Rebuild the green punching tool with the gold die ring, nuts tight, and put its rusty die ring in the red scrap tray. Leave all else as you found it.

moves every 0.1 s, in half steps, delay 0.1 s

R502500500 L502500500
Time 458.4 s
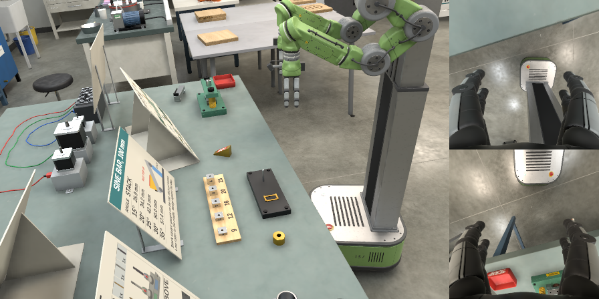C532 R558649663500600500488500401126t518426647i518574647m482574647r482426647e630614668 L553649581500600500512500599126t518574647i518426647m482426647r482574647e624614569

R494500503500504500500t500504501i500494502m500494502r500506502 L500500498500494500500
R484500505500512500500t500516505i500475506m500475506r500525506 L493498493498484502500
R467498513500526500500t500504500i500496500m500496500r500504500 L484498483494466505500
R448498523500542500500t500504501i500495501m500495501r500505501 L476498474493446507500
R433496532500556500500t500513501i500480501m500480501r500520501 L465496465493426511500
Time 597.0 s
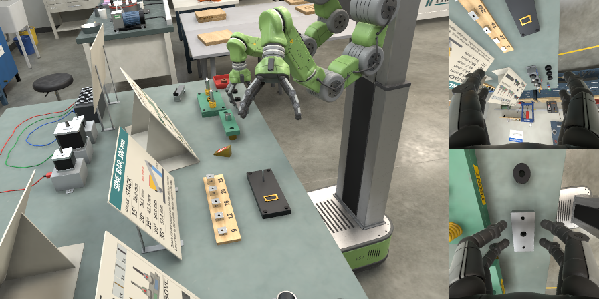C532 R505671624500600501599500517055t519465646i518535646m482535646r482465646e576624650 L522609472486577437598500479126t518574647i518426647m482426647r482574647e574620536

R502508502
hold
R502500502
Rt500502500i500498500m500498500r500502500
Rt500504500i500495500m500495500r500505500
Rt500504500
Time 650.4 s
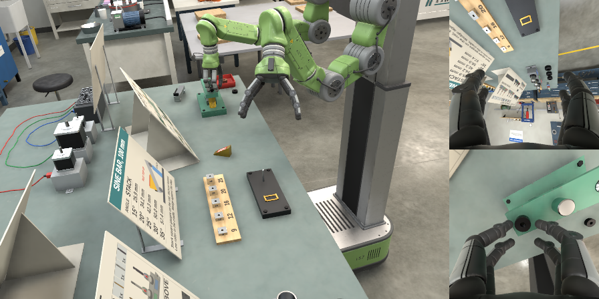C532 R477649620500600500516500599035t519475647i518526646m482526647r482475647e550602643 L522609472486577437598500479126t518574647i518426647m482426647r482574647e574620536

R503504506500466500500t500507500i500494500m500494500r500507500e498498500
Rt500511500i500490500m500490500r500510500
R502500502t500502500i500489500m500490500r500507500
Rt500498499i500501500m500495500r500505500
Rt500510496i500489496m500491496r500509496
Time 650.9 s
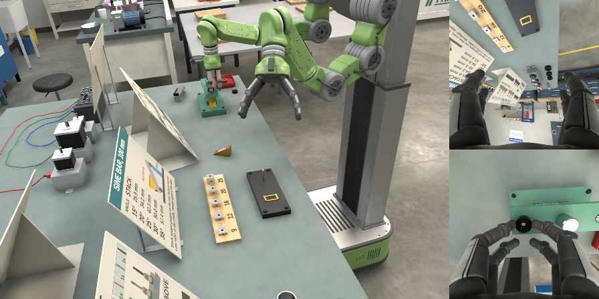C532 R477650621500600500486500599023t519480648i518520647m482515647r482485647e550602643 L522609472486577437598500479126t518574647i518426647m482426647r482574647e574620536

Rt500529488i500467483m500470483r500531483
Rt500541476i500451465m500456465r500545464
Rt500544471i500447458m500459464r500542463
hold
Rt499542472r500540465
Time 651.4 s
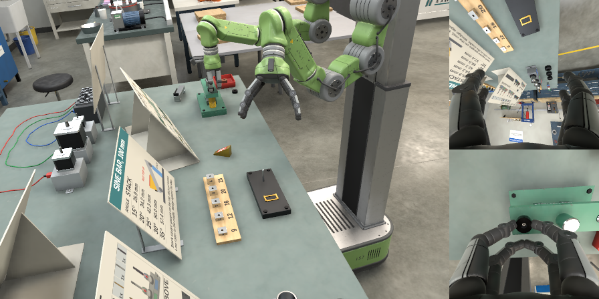C532 R477650621500600500486500599020t519482646i518518646m482505642r482496642e550602643 L522610471486577437598500479126t518574647i518426647m482426647r482574647e574620536

Ri500447458
hold
R502498504500504500500
R502498502500524500500
R502498498500550500500
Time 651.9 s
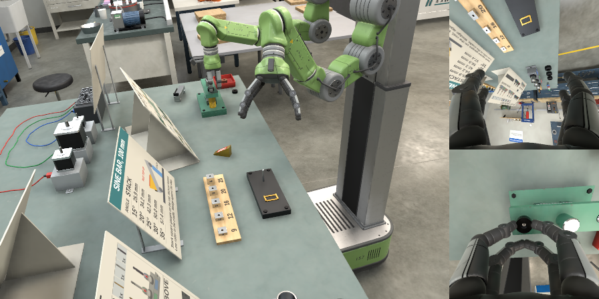C532 R477650621500600500487500599020t518483646i518518646m482505642r482496642e550602643 L522610472486577437598500479126t518574647i518426647m482426647r482574647e574620536

R499498492500582500500
R497498490500604502500
R495498490500614502500
R491498491500618500500
R490498495500618500500
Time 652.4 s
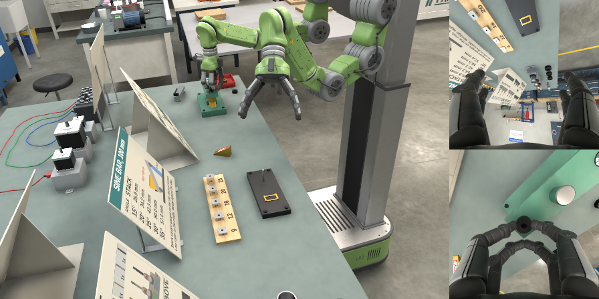C532 R476650618500600500560500580020t517482646i518518646m482505642r482496642e548607642 L522610472486577437598500479126t518574647i518426647m482426647r482574647e574620536

R488498497500616500500
R486498501500616500500e481504494
R486498505500618502500e484498495
R487498507500618502500e482502498 Le496498498
R487498511500616500500e482502500 Le498498498
